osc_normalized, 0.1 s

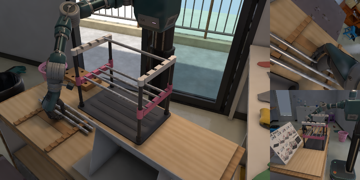R 651 -82 810, -34 0 -94, 94 0 -34, 11, tips 15 32 125, 24 58 126, 6 57 125, -10 40 66, -21 39 60. Base. Camera 1080 688 1536, -65 -50 -58, -62 78 2

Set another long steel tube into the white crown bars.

[0.000, 0.000, 0.000, 0.000, 0.000, 0.000, 1.00, 0.000, 0.011, -0.002, 0.000, 0.000, 0.000, 0.000, 0.000, 0.000, 0.000, -0.002, -0.012, -0.001, 0.000, -0.006, 0.000, 0.000, 0.000]
